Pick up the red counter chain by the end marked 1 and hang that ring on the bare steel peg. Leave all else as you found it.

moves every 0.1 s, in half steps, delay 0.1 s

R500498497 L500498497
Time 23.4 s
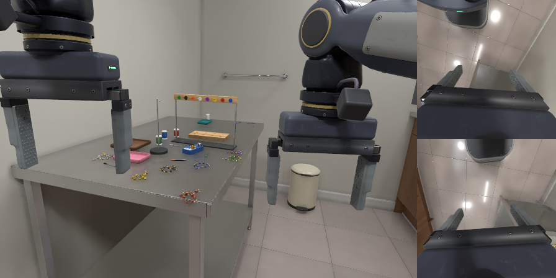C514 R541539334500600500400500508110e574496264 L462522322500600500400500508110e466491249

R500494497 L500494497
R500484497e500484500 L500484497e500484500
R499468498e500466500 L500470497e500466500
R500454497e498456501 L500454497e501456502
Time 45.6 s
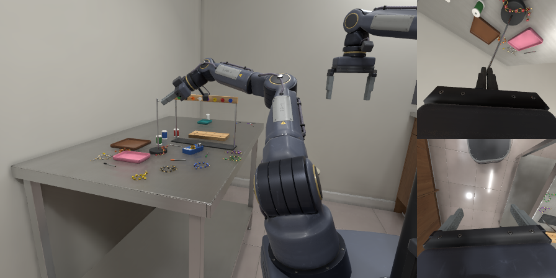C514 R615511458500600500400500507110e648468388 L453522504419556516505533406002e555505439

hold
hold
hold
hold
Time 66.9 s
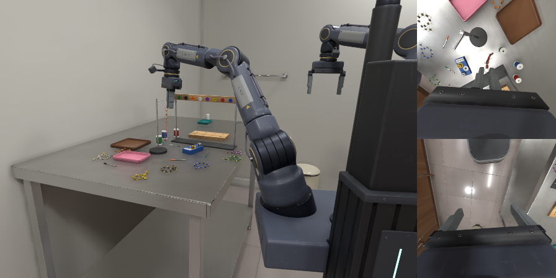C514 R622511517500600500400500507110e655468447 L459528520494600496448500585011e522483473

L532446487
L526462489
L515482494
L507492495
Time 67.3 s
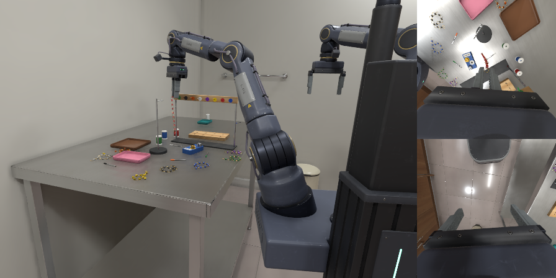C514 R622511517500600500400500507110e655468447 L465518518494600496448500585011e524479469

hold
hold
hold
hold
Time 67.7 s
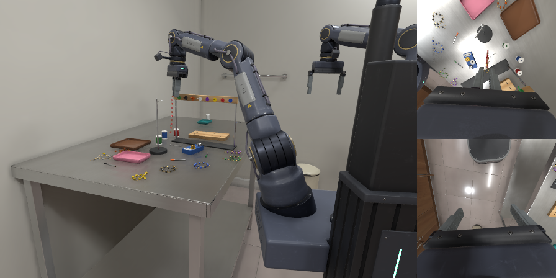C514 R622511517500600500400500507110e655468447 L465518518494600496448500585011e524479469

hold
hold
hold
hold
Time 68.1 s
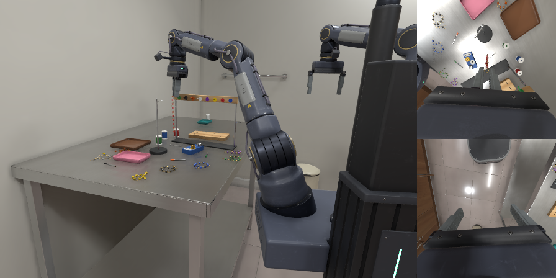C514 R622511517500600500400500507110e655468447 L465518518494600496448500585011e524479469

hold
hold
hold
hold
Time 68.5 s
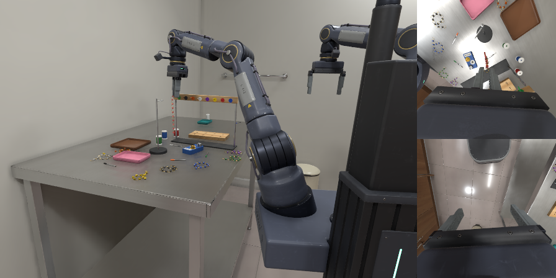C514 R622511517500600500400500507110e655468447 L465518518494600496448500585011e524479469

hold
hold
hold
hold
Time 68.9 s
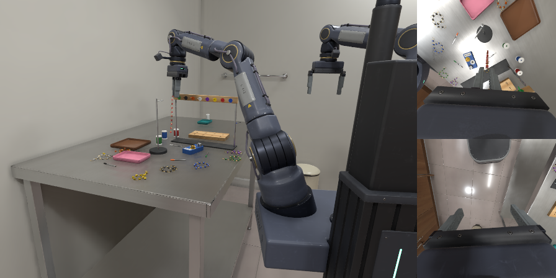C514 R622511517500600500400500507110e655468447 L465518518494600496448500585011e524479469

hold
hold
hold
hold
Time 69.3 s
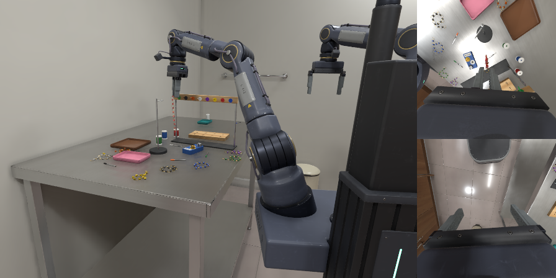C514 R622511517500600500400500507110e655468447 L465518518494600496448500585011e524479469

hold
hold
hold
hold
